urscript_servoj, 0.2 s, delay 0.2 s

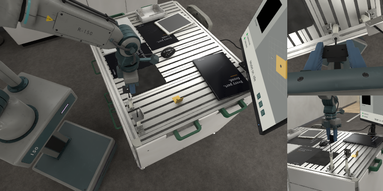R joints -18 27 23 106 -14 50 18, 448 285 204, -1 0 -100, 50 -86 0, 39. Torso joints 554. Camera 633 -35 723, -20 48 -85, 94 35 -2
servoj([-0.3130, 0.4710, 0.4071, 1.8565, -0.2359, 0.8697, 0.3081])
rq_move(164)
set_torso([0.554])

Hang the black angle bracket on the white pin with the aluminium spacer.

servoj([-0.3326, 0.5258, 0.3837, 1.8768, -0.2654, 0.7960, 0.3307])
rq_move(189)
